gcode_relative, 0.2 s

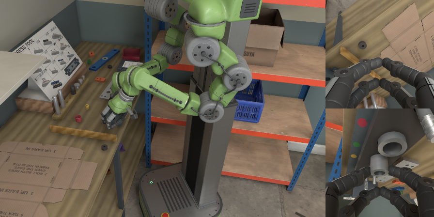R 275 -271 83, -8 -68 -73, 99 -11 0, 22, tips 18 -19 146, 18 19 147, -18 5 146, -18 -5 146. L 397 81 193, 45 -16 -88, 83 44 34, 0, tips 18 10 146, 18 -3 146, -18 -6 146, -18 7 146. Base. Camera 528 1002 985, -29 -73 -62, -94 34 3

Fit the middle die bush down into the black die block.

T1 G91 G1 X-0.2 Y0.4 Z0.3 A0.0 B0.0 C0.0 S7.4
T1 M100 (thumb) 0.0 -3.6 2.0
T1 M100 (index) 0.0 5.3 2.9
T1 M100 (middle) 0.0 4.9 2.9
T1 M100 (ring) 0.0 -4.9 3.0
T2 M100 (ring) 0.0 -1.0 0.2
